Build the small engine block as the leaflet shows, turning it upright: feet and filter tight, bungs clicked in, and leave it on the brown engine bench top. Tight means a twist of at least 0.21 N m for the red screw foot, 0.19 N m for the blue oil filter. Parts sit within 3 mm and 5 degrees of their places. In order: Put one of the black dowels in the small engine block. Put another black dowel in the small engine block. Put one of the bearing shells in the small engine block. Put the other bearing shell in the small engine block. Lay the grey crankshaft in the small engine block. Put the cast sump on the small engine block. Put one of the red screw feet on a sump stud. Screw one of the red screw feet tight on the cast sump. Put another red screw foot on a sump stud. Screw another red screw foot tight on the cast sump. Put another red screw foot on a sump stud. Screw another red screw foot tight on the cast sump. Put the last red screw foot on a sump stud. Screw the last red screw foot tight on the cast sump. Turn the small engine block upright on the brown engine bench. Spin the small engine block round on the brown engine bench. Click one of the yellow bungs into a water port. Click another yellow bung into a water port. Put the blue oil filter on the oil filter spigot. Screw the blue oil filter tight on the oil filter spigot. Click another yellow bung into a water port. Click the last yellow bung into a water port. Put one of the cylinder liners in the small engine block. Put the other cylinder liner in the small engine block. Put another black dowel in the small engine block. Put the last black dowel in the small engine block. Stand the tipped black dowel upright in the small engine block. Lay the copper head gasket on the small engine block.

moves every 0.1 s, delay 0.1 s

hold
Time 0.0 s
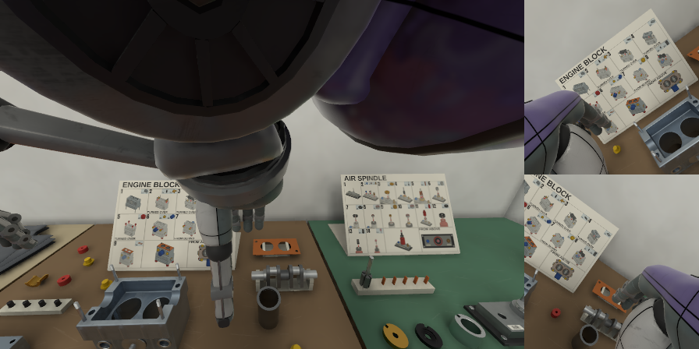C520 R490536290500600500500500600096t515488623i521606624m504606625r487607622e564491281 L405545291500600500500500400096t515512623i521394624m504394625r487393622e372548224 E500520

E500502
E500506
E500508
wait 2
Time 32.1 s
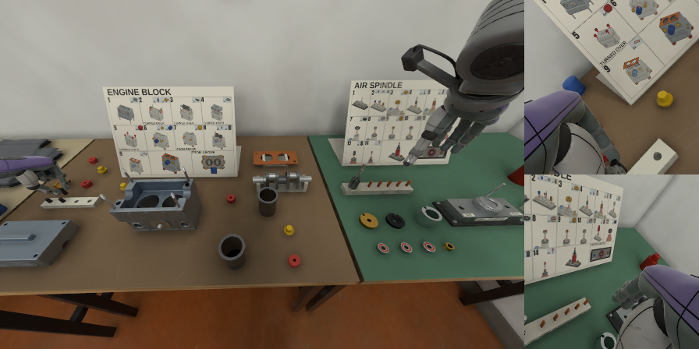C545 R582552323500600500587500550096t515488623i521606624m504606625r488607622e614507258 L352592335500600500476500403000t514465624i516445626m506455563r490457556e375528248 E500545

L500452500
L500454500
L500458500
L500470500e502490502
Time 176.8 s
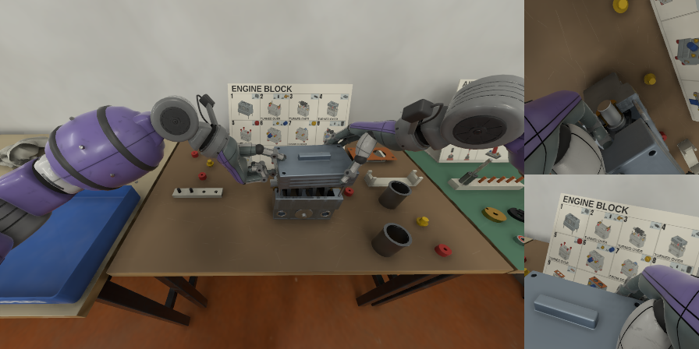C545 R541564329454589497494500600096t516492623i521608622m504607624r488607621e619525253 L507564327599512506512401501013t515472624i515433625m506455562r490457555e403550283 E500545

Rt499504500i499494502m500499500r500498501
Rt499503500 Li502520493
Rt499503500m500499500 Lt502486496i503519494
Rt499502500i499494502
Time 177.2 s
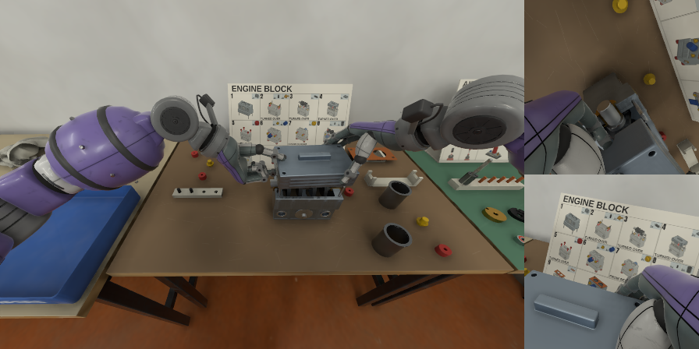C545 R541564329454589497494500600096t516491623i521609622m504607624r488607622e619525253 L507564327599512506512401501013t515472624i515433625m506455562r490457555e403550283 E500545

Rt499504501i499493503 Lt502487497
Rt499516503i498487504m500496501r501496501
Rt500531503i498478505m500491502r501494501
Rt500535502i498476505m500491501 Lt502487497i503518495
Rt501538503i498474506m500489502 Lt502488497
Ri498476506r500494501 Li502517495
Rt500533503i499478506m500490502r500495501 Lt501489497
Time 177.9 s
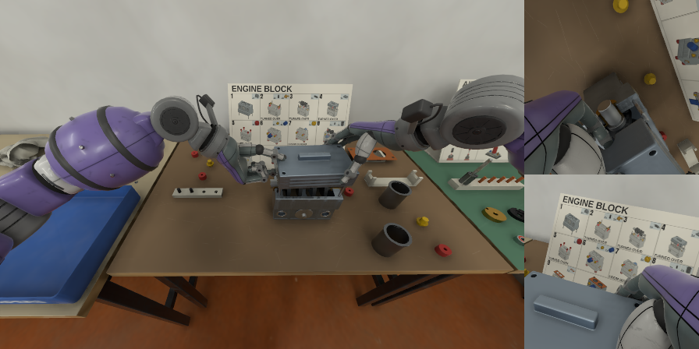C545 R541564329454589498494499600096t516490623i521608623m504605625r488606622e619525253 L507564327599512506512401501013t515472624i516433626m506455562r490457555e403550283 E500545

Rt500524504i498482505m500494501r500497501 Lt501490497
Rt499515503i498486504m500498500r500498500 Li502516495
Rt499510503i498488504m501500500r500499500 Lt501491498
Rt499508502i499491503r501500500
Rt500505502i499492503m501500500r500499500 Lt502488497i503520494
Rt500505501i499492503m500501500r500499500 Lt502486496i503521493
Rt500504501i498493503r500499500
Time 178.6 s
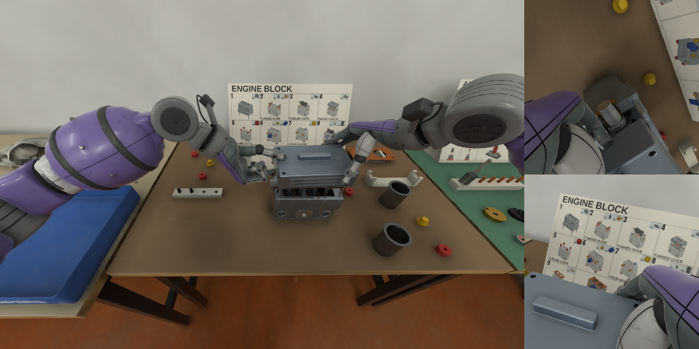C545 R541564329454589497494500600096t516485622i522611622m505606625r488606621e619525253 L507564327599512506512401501013t515472624i515433625m506455562r490457555e403550283 E500545

Rt500513503i498489504m499498500 Li503519494
Rt500523505i498482506m500494501r500498501
Rt500536504i498476506m500490501r500494501
Rt500535504i498476506m500491501
Rr500494501
Rt500532503m500491501r500493501 Li503520493
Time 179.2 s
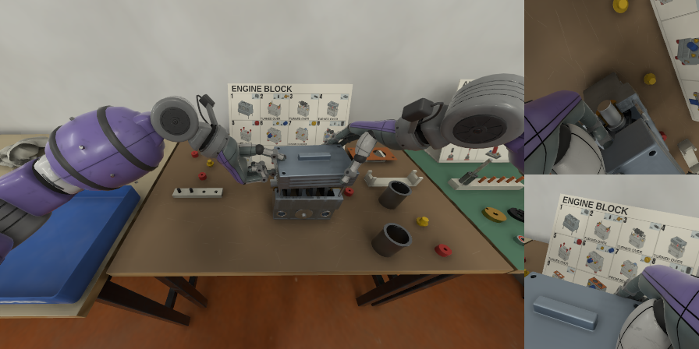C545 R541564329454589498494499600096t516488623i521609623m504605625r488605621e619525253 L507564327599512506512401501013t515472624i516433625m506455562r490457555e403550283 E500545

Rt500524504i498483505m500494501r500495501
Rt499516504i498488504m500497501r500496501
Rt499511503i498489504m500498501r500497501 Lt502485496i503522493
Rt499508502i498490503m500499500 Lt502484496i503524492
Rt499507502i499492503m501500500r500499500 Lt502483495
Rt499514503i499488504m500498500r500498500 Li502523492
Rt499525504i498482505m500495500r501497501 Lt502484495i502522492
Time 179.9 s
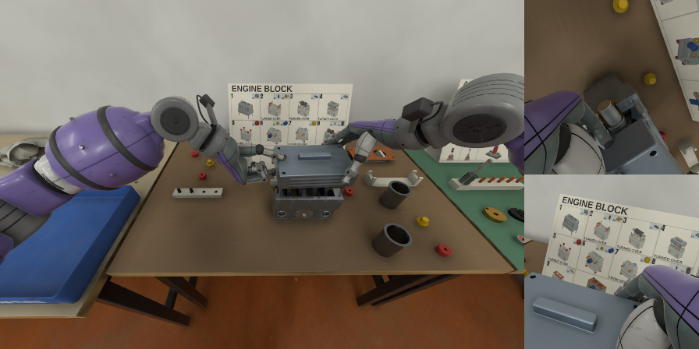C545 R541564329454589498494499600096t516485622i521610622m504605625r487604621e619525253 L508564326599512506512401501013t516472624i516433625m506455562r490457555e403550283 E500545

Rt500532505i498480506m500493501r501495501 Lt502485496i502521493
Rm500492501r501494501
Rt499520504i499485505m500495501r500496501 Lt502486497i503520494
Rt499514503i499487504m500497500 Lt502487497i503519494
Rt499512503i498488504m500498500
Rt499511503i498489504m500499500r500497501 Lt502488497i502518494
